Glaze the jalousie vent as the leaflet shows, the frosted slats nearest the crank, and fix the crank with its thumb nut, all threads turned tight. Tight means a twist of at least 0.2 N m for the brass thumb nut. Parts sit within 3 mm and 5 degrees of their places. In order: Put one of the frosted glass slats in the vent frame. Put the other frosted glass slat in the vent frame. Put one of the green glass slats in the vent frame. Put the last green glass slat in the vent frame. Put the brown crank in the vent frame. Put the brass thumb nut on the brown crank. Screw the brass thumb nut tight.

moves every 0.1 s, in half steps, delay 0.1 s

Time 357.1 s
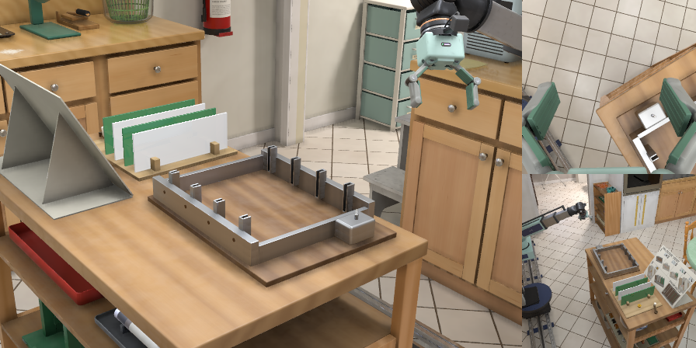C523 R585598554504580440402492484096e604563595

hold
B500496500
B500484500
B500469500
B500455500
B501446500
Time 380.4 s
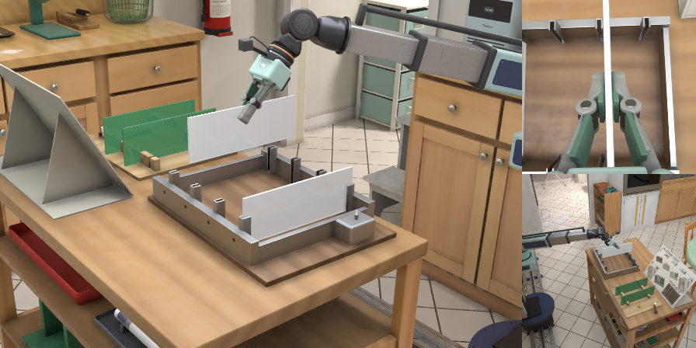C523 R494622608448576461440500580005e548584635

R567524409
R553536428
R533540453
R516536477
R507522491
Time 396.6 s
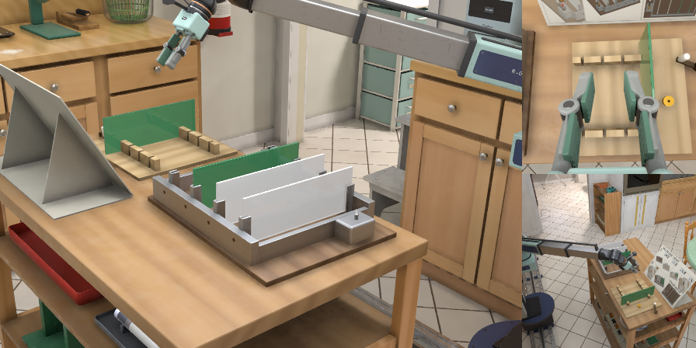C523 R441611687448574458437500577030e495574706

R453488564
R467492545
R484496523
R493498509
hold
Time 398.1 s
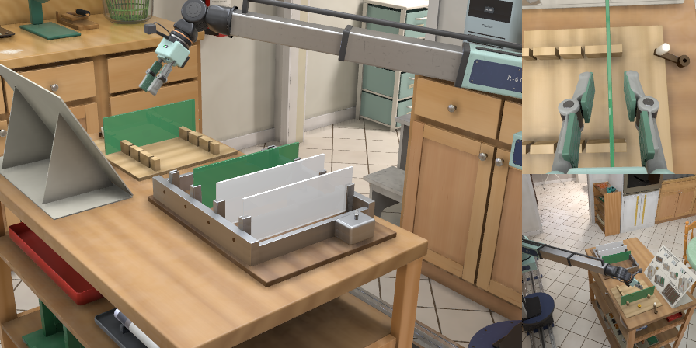C523 R429635699448574458437500577030e482593718

R498586498
R500566500
R500546500
R500528500
hold
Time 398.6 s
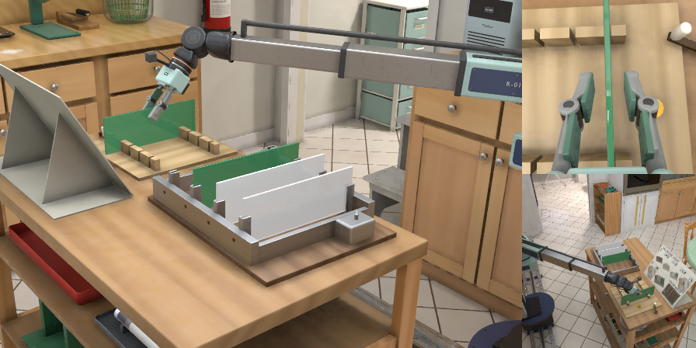C523 R428651699448574458437500577030e482609717

hold
hold
R500500500500500500470
hold
hold
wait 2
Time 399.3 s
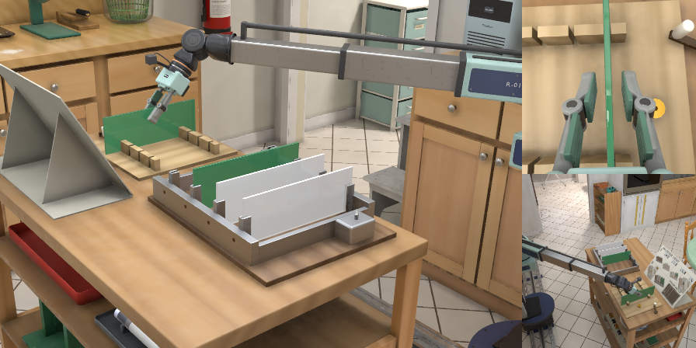C523 R428652699448574458437500577017e482611717

hold
R500496500
R500482500
R500462500
R502430500
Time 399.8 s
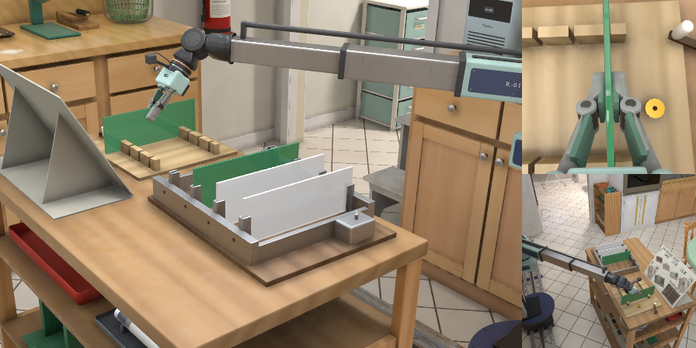C523 R428651699448574458437500577005e482610717

R504406498
R515394481
R529394460
R549416432
R562440415500502500500
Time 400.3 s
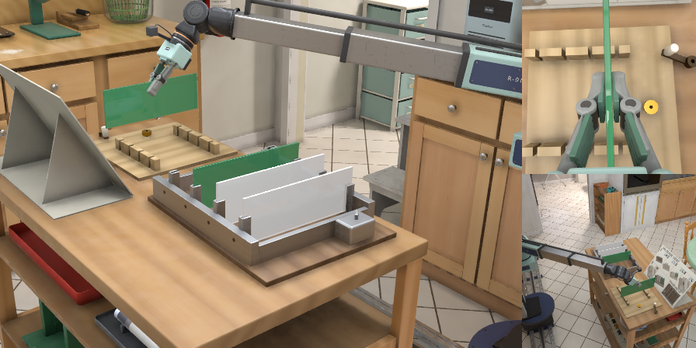C523 R431631695448574458437500577005e484593714

R571468402
R572482396
R574492394498502500500
R574496394
R576498394500502500500
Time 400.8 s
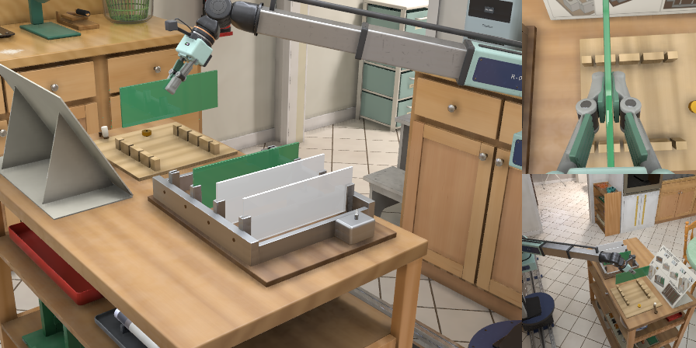C523 R447625673448574459438500578005e500586695

R576498394500502500500
R574498396
R574496396
R574496396500502500500
R574500394
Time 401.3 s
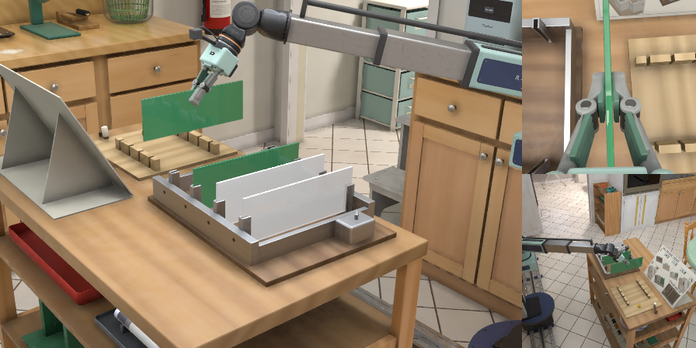C523 R464625650447574459439500579005e517587674

R574504396
R571510400
R560516417
R547524436
R529526462
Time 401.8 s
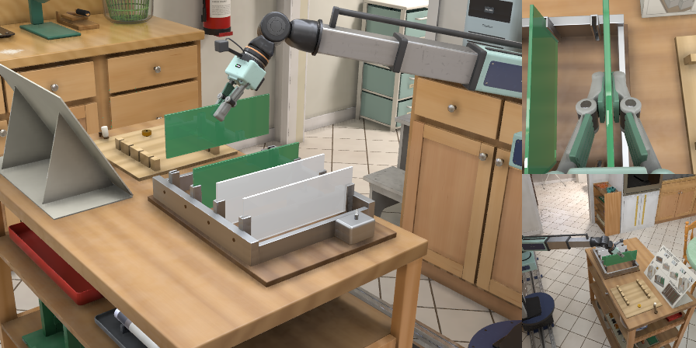C523 R479627628447575460440500580005e533589654

R515522481
R506512494
hold
hold
hold
R500500502
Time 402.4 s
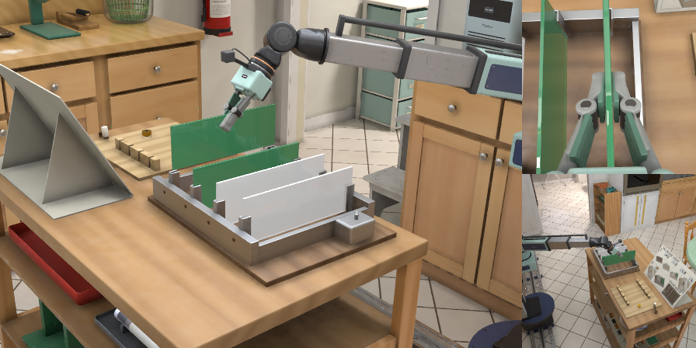C523 R482631624447575460440500580005e537593650

R500502502498502502500
R500508500
R500512500
R500518500
R500526500
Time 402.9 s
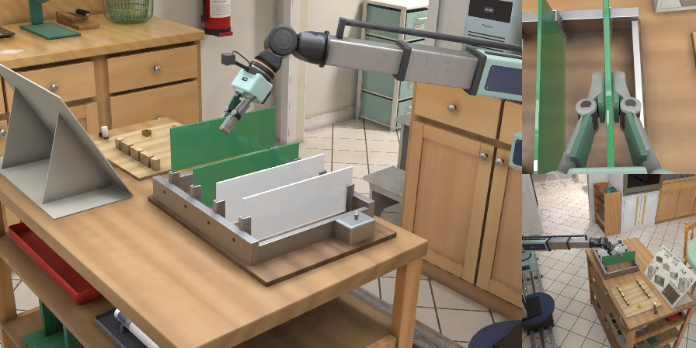C523 R482633624446574460441500580005e537594650

R502538500
R502548500
R502554502
R500554502
R500540502
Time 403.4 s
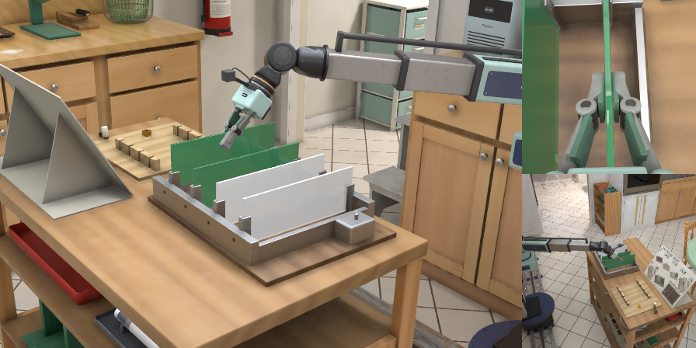C523 R482643624446574460440500580005e537602650

R500528500
hold
R502504500
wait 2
R500502500500500500528
hold
